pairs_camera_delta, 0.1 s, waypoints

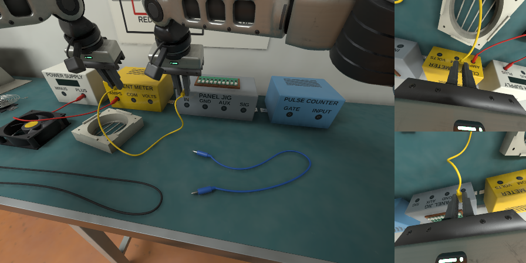R -38 -112 455, 6 49 87, -98 -11 14, 11. L -233 -136 482, 7 49 87, -98 -11 14, 11. Base. Head 6 39. Camera 318, 0 -78 -63

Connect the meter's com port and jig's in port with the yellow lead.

R: position x=+0 y=+23 z=+19 grip=-11 | L: position x=+5 y=+32 z=+32 rotation rx=+0.1 ry=-0.1 rz=-0.1 grip=-11 | base forward=+0 left=+0 turn_left=+0.0 | head pan=-0.4 tilt=-0.2
